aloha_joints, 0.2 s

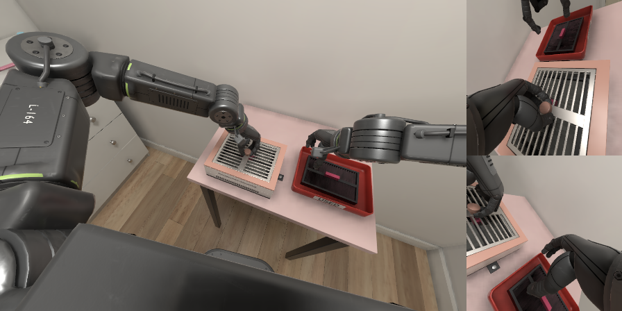R joints 118 52 -125 135 54 -60 85, 446 -146 932, 0 0 -100, 98 17 0, 60, tips 13 3 105, 20 75 105, 6 76 105, -8 34 55, -18 33 50. L joints 102 35 -114 114 82 -47 34, 449 47 882, -20 12 -97, -63 74 22, 10, tips 14 -29 103, 23 -54 105, 4 -50 104, -8 -36 47, -18 -35 43. Torso joints 667. Base. Camera 124 15 1326, 56 13 -82, 22 -98 0
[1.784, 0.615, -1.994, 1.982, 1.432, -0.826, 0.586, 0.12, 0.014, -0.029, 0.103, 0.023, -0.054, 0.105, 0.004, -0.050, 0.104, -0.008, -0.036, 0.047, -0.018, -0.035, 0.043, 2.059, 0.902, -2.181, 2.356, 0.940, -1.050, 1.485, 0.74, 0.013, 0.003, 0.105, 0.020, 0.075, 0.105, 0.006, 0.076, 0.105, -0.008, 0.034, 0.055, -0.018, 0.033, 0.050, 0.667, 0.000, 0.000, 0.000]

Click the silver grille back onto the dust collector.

[1.787, 0.614, -1.994, 1.983, 1.431, -0.830, 0.592, 0.00, 0.014, -0.031, 0.103, 0.022, -0.052, 0.105, 0.005, -0.049, 0.103, -0.008, -0.035, 0.047, -0.018, -0.035, 0.043, 2.059, 0.903, -2.181, 2.359, 0.937, -1.051, 1.488, 0.74, 0.013, 0.003, 0.105, 0.020, 0.075, 0.105, 0.006, 0.076, 0.105, -0.008, 0.033, 0.055, -0.018, 0.033, 0.049, 0.668, 0.000, 0.000, 0.000]
